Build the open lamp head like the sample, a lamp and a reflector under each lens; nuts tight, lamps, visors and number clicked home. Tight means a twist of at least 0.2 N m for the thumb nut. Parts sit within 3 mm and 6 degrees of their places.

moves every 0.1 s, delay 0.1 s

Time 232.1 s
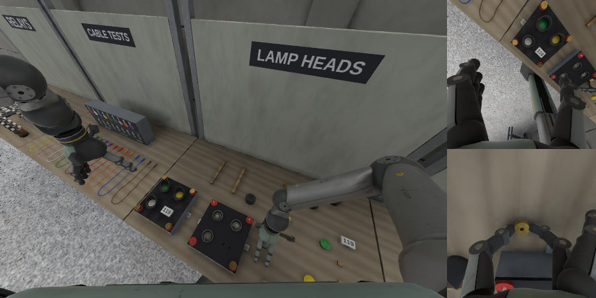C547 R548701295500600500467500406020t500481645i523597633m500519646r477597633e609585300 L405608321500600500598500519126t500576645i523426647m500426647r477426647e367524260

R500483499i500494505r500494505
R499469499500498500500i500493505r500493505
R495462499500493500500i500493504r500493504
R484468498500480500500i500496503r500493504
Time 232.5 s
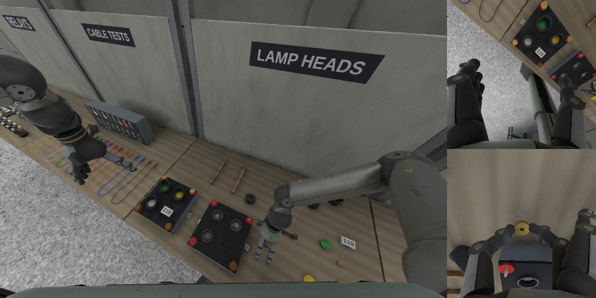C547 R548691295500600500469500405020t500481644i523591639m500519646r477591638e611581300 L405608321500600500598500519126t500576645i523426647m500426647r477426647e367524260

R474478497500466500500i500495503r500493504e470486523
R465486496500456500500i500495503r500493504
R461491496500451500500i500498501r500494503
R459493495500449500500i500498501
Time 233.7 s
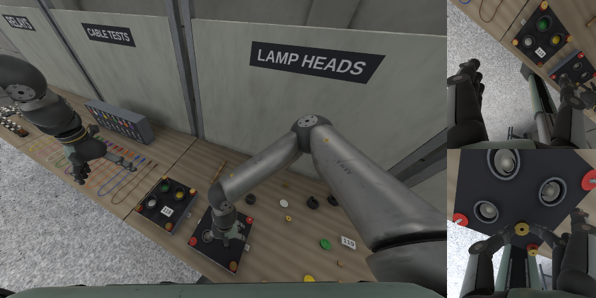C547 R499677291500600500598500520020t500481644i523583643m500519646r477579645e557568320 L405608321500600500598500519126t500576645i523426647m500426647r477426647e367524259

R460493495500448501500
R461493496500449501500
R461493496501449501500e465497491
R463495496501452500500e473513491
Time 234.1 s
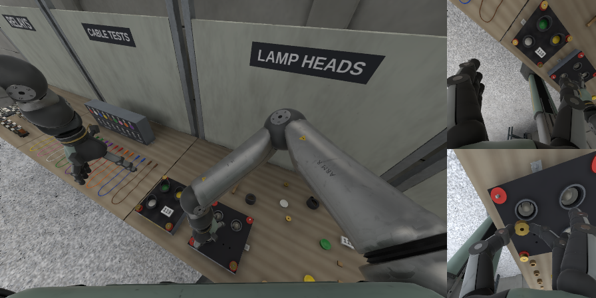C547 R480674289500600500548500588020t500481644i523581644m500519646r477578646e535562316 L406608321500600500598500519126t500576645i523426647m500426647r477426647e368524260

R468501496500459500500e477515491
R483512498500477501500e485514493
R495519498500492501500e495518496
R501513499e499513498
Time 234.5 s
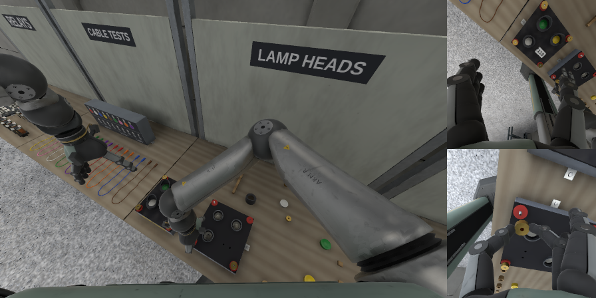C547 R471678288500600500511500599020t500481644i523581644m500519646r477578646e529569314 L406608321500600500598500519126t500576645i523426647m500426647r477426647e368524260

Re499504499
hold
hold
R498501498
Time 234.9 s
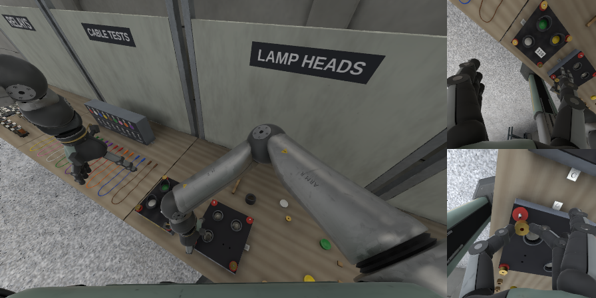C547 R470680288499600500511500599020t500481644i523581644m500519646r477578646e528570313 L406608321500600500598500519126t500576645i523426647m500426647r477426647e367524260

R495502498
R495502498
R496502499
R498501499
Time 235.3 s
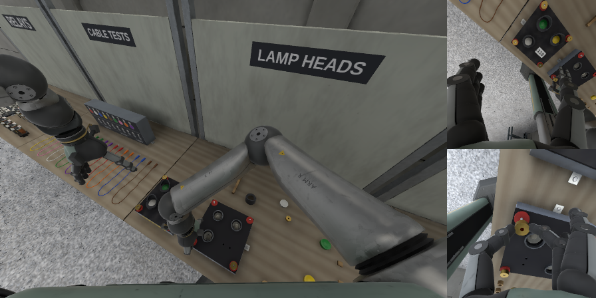C547 R468681288499600500511500599020t500481644i523581644m500519646r477578646e527571312 L406608321500600500598500519126t500576645i523426647m500426647r477426647e368524260

hold
hold
R501500499e501504500
R501500499500499500500e503508500
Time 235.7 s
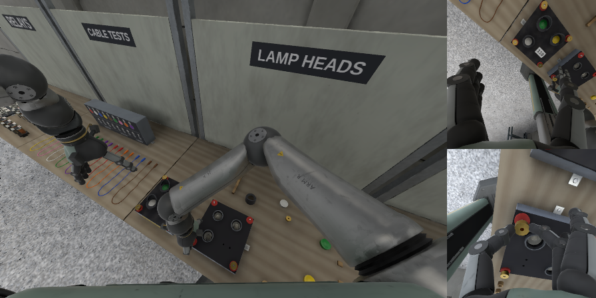C547 R468681288499600500511500599020t500481644i523581644m500519646r477578646e527572312 L406608321500600500598500519126t500576645i523426647m500426647r477426647e368524260

R501501499e502511499
R500503499e503511499
R501508499e501511498
R501510499
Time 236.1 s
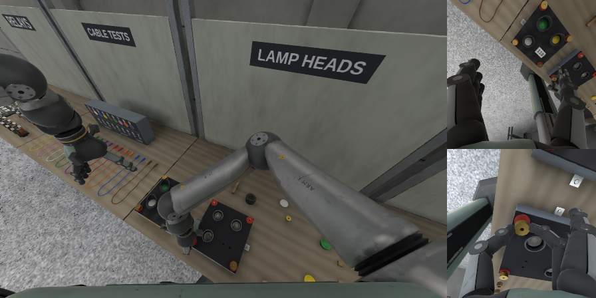C547 R467683288499600500510500599020t500481644i523581644m500519646r477578646e528576312 L406608321500600500598500519126t500576645i523426647m500426647r477426647e368524260

R502508499
hold
hold
R500500499500508500500
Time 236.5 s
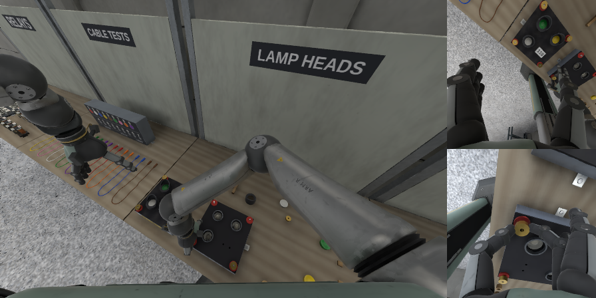C547 R468685288500600500510500599020t500481644i523581644m500519646r477578646e527577312 L406608321500600500598500519126t500576645i523426647m500426647r477426647e367524260

R500500499500518500500
R500500499500533500500
R500500499500545500500
R500500499501551501500
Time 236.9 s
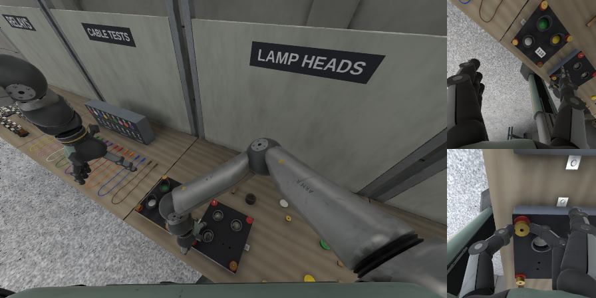C547 R468685288500600500544500590020t500481644i523581644m500519646r477578646e529580312 L406608321500600500598500519126t500576645i523426647m500426647r477426647e367524260

R500500499501553501500
R500500499500552500500e504511498
R500500499500553500500e501506498
R500500499500553500500e499501499
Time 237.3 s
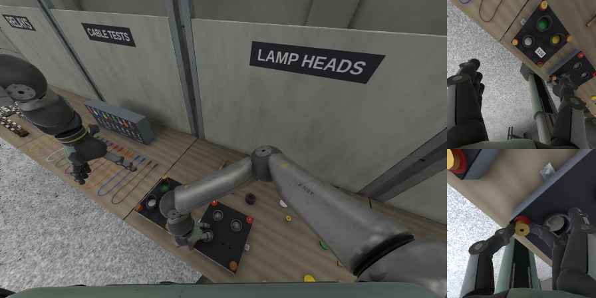C547 R468685288500600500594500534020t500481644i523581644m500519646r477578646e531586311 L406608321500600500598500519126t500576645i523426647m500426647r477426647e367524260

R500500498500553500500e500501500
R500500498500552500500e499500500
R500500498500553501500e500502499
R501500498500552501500e500500500
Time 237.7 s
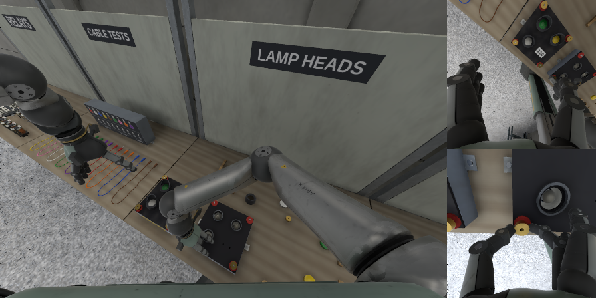C547 R468685288500600500586500448020t500481644i523581644m500519646r477578646e532587310 L406608321500600500598500519126t500576645i523426647m500426647r477426647e367524260

R501500498500552500500e499502499
R500500498500553500500e498498500
R500500498500553500500e499501499
R501499498500552500500e499499500
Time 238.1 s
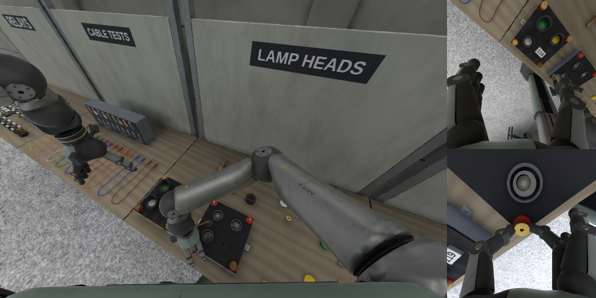C547 R468685288500600501534501406020t500481644i523581644m500519646r477578646e532587310 L406608321500600500598500519126t500576645i523426647m500426647r477426647e367524260

R500499498500553501500e500503499
R500500497500552501500e499499500
R500500497500552501500e500500500
R500499498500552500500e498498500
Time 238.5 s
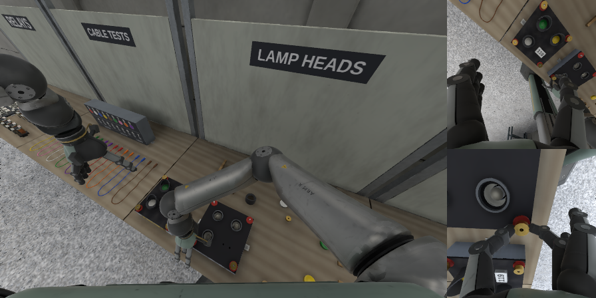C547 R468685288500600501458500409020t500481645i523581644m500518646r477578646e532587310 L406608321500600500598500519126t500576645i523426647m500426647r477426647e367524259

R500499498499552500500e500503499
R500500498499551500500e499499500
R500500498500551501500
R500499498500552501500e499499500
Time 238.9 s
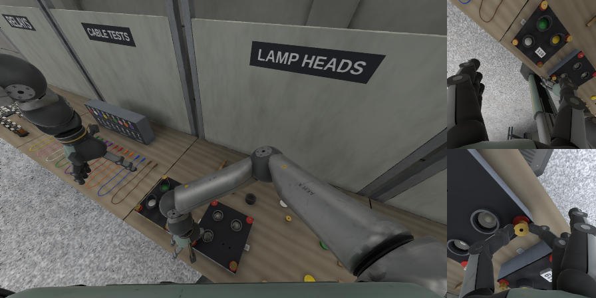C547 R468685288500600500406500465020t500480645i523581644m500518646r477578646e532587310 L406607321500600500598500519126t500576645i523426647m500426647r477426647e367524260

R500499498500552500500e498498500
R500500498500552500500e497497500
R500499498500553500500
R500499498500552501500
